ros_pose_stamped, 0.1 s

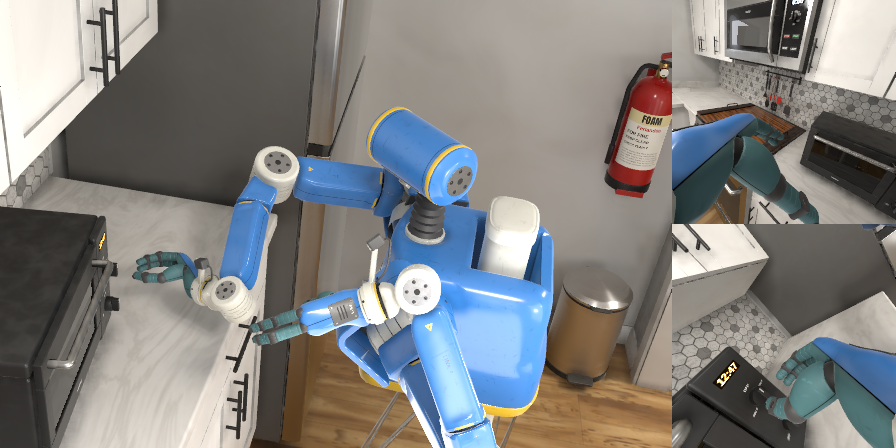R 595 126 1099, 96 23 -14, 21 -97 -9, 29, tips 15 26 124, 21 69 125, 4 71 126. L 232 409 1291, 72 -35 -60, -48 -87 -8, 96, tips 15 12 123, 21 -106 124, 4 -106 125. Base. Camera 5 1462 2170, 13 -83 -54, -97 -21 10
right_pose: {position: {x: 0.5955, y: 0.1264, z: 1.0989}, orientation: {x: -0.753, y: -0.051, z: -0.647, w: 0.106}}
right_gripper: {position: 0.0290}
right_thumb: {thumb_x: 0.0153, thumb_y: 0.0259, thumb_z: 0.1236}
right_index: {index_x: 0.0211, index_y: 0.0691, index_z: 0.1250}
right_middle: {middle_x: 0.0042, middle_y: 0.0707, middle_z: 0.1257}
left_pose: {position: {x: 0.2325, y: 0.4095, z: 1.2913}, orientation: {x: 0.861, y: -0.241, z: 0.441, w: 0.079}}
left_gripper: {position: 0.0960}
left_thumb: {thumb_x: 0.0151, thumb_y: 0.0119, thumb_z: 0.1231}
left_index: {index_x: 0.0212, index_y: -0.1056, index_z: 0.1243}
left_middle: {middle_x: 0.0041, middle_y: -0.1061, middle_z: 0.1253}
base: {forward: 0.0000, left: 0.0000, turn_left: 0.000}

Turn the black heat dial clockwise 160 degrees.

right_pose: {position: {x: 0.5991, y: 0.1263, z: 1.0969}, orientation: {x: -0.753, y: -0.046, z: -0.648, w: 0.106}}
right_gripper: {position: 0.0329}
right_thumb: {thumb_x: 0.0153, thumb_y: 0.0229, thumb_z: 0.1239}
right_index: {index_x: 0.0211, index_y: 0.0712, index_z: 0.1253}
right_middle: {middle_x: 0.0042, middle_y: 0.0707, middle_z: 0.1249}
left_pose: {position: {x: 0.2333, y: 0.4076, z: 1.2919}, orientation: {x: 0.861, y: -0.242, z: 0.441, w: 0.078}}
base: {forward: 0.0000, left: 0.0002, turn_left: 0.000}
